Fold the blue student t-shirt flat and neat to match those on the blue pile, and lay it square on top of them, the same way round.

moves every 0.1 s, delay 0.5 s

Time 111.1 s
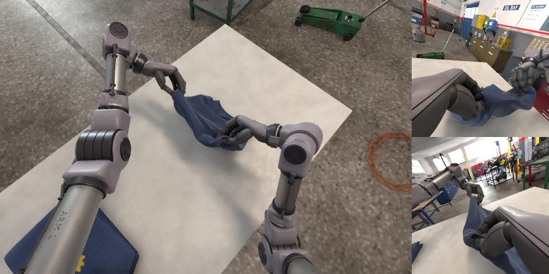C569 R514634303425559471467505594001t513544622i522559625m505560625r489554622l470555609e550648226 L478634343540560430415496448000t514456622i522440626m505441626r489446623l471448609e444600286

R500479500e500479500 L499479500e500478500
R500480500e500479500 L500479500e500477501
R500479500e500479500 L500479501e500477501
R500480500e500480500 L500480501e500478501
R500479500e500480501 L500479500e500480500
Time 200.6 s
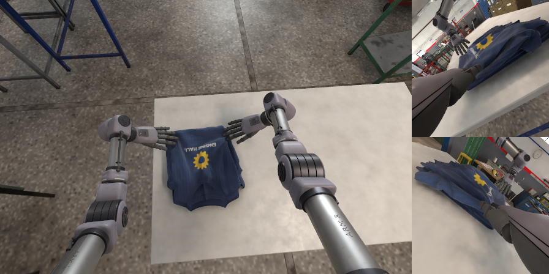C569 R546710335494600499402494484029t555604574i530643596m505653602r480645598l456622586e560623275 L440710322505600501401505484029t555396574i530357597m505346602r480355597l456377585e433641246

Li500500501m500501501
Li500499501
Lr500501500
hold
hold
Li500499499
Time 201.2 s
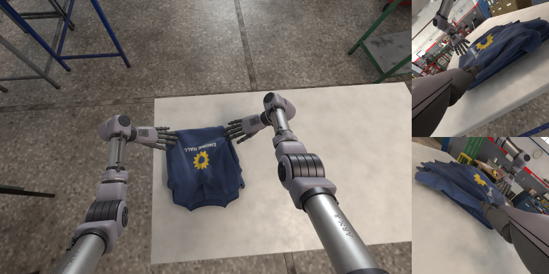C569 R546710335494600499402494484029t555604574i530643596m505653602r480645598l456622586e560623275 L440710322505600501401505484029t555396574i530357597m505347602r480355598l456377585e433641246

Li500499498
Li500499498
R502498500 L501497500i500499498
R502492499 L501492500i500499497r500499500
R502488499500500498500 L500488499i500499498m500501502
R501485499m500498502 L499485499m500499500
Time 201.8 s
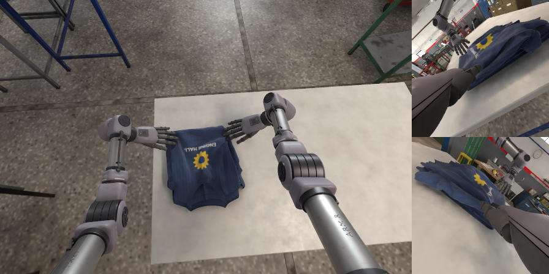C569 R546710335494600499402494484029t555604574i530643596m505653602r480645598l456622586e560623275 L440710322505600501401505484029t555396574i530356597m505347602r480356597l456377585e433641246

R500484500m500503497 L498484500499500500500r500501501
R502484500m500505495 L497484500m500499498
R508486499m500505495 L492486498m500500499
R515487498m500503497 L485487495m500500499
R520490496500500500500 L480489493m500501500
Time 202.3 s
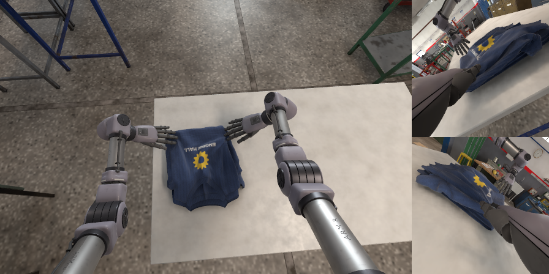C569 R547706335496600499401496484027t555604574i530643596m505648608r480645598l456622586e561629270 L440706321505600501401505484028t555396574i530359599m505347603r480355597l456377585e432642244

R522493496 L479493492m500501500
R522496495 L480497492m500497495
R521498495 L481499493
R518501495 L482501493
R516502496 L484502493
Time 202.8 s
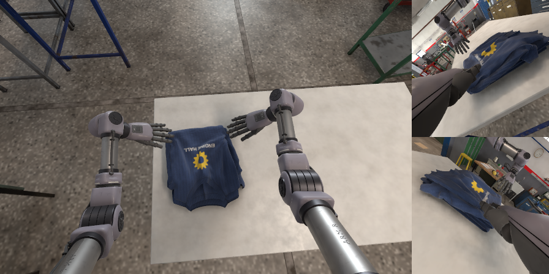C569 R553698334496600499401496484029t555604574i530643596m505653602r480645598l456622586e565632265 L434697319505600501401505484026t555396574i530359600m505350606r480356598l456377585e427642241

R515503496 L486503493
R513503496 L489503494
R509502497 L492502496
Lm500501500
Lm500497496
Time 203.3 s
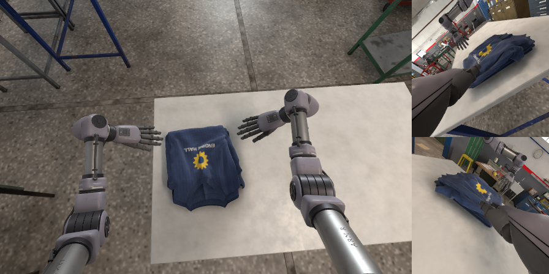C569 R563697332496600499401496483029t555604574i530643596m505653602r480645598l456622586e572633264 L425696316505600501401505484026t555396574i530359600m505350606r480356598l456377585e419641238

Lm500496495
hold
R500501498 L503499498500500499500
R501502494500500501500 L506498494500500498500
R503503490500500502500 L509498491501500498500m500501500
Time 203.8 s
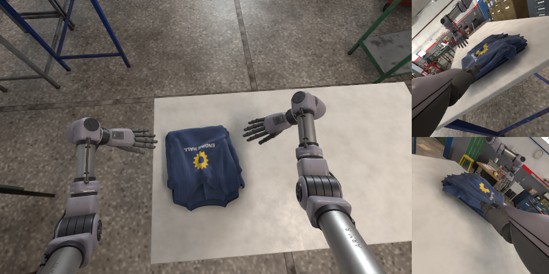C569 R567698330496600499401496483029t555604574i530643596m505653602r480645598l456622586e575633263 L421697314505600501401505484025t555396574i530359600m505352608r480356598l456377585e416641237

R503503488500500502500 L511497490501500497500m500497496
R502503488500500502500 L513497490500500496500
R502504487500500503500 L513496489500500496500
R503505486500500503500 L515497488501500496500
R503505485499500503500 L516498487501500495500
